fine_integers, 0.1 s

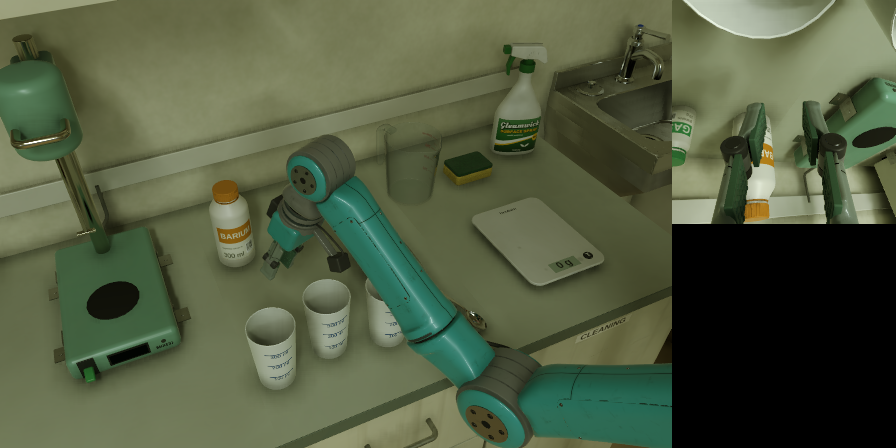R 1003 -212 983, 38 -3 -92, 32 94 10, 30. Camera 639 400 1661, 30 -70 -65, -93 -37 -3
100330,-21227,98303,4723,27076,546,2967

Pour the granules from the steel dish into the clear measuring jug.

96984,-25253,98162,5878,26347,753,2967
